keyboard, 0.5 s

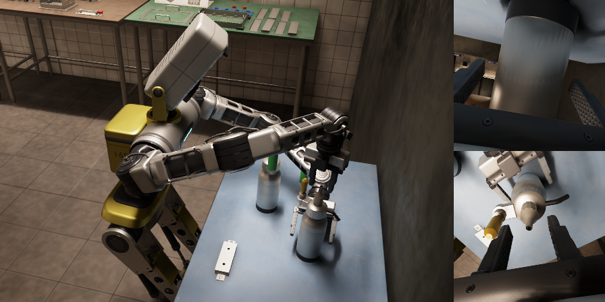R 290 760 936, 1 100 0, 83 -1 -55, 46. L 291 970 939, -25 42 -87, 96 0 -28, 108. Base. Camera 1050, 2 57 82, 100 -3 0

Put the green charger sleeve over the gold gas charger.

R> a46 f41 s47 k2 q43 l20 z22 L> d15 r24 w59 i2 x7
